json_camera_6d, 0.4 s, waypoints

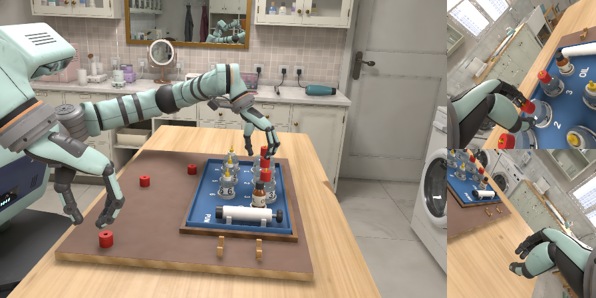R -166 83 465, -4 94 33, 100 1 8, 17, tips 12 25 104, 18 54 105, 3 54 105. L 89 10 935, -1 96 28, -89 -14 43, 31, tips 12 -18 104, 18 -61 105, 3 -61 104. Base. Camera 425, 4 -94 -33
{"right": {"position": [-0.166, 0.083, 0.465], "rotation": [-0.072, -0.335, 0.939, 0.997, 0.012, 0.081], "gripper": 0.017, "thumb": [0.012, 0.025, 0.104], "index": [0.018, 0.054, 0.105], "middle": [0.003, 0.054, 0.105]}, "left": {"position": [0.089, 0.010, 0.935], "rotation": [-0.454, 0.249, -0.856, -0.891, -0.139, 0.432], "gripper": 0.031, "thumb": [0.012, -0.018, 0.104], "index": [0.018, -0.061, 0.105], "middle": [0.003, -0.061, 0.104]}, "base": [0.000, 0.000, 0.000]}

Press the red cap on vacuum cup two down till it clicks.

{"right": {"position": [-0.163, 0.084, 0.465], "rotation": [-0.073, -0.334, 0.940, 0.997, 0.013, 0.081], "gripper": 0.017, "thumb": [0.012, 0.025, 0.104], "index": [0.018, 0.054, 0.105], "middle": [0.003, 0.054, 0.105]}, "left": {"position": [0.081, -0.003, 0.930], "rotation": [-0.455, 0.249, -0.855, -0.890, -0.167, 0.425], "gripper": 0.036, "thumb": [0.013, -0.016, 0.104], "index": [0.018, -0.063, 0.106], "middle": [0.004, -0.065, 0.107]}, "base": [0.000, 0.000, 0.000]}
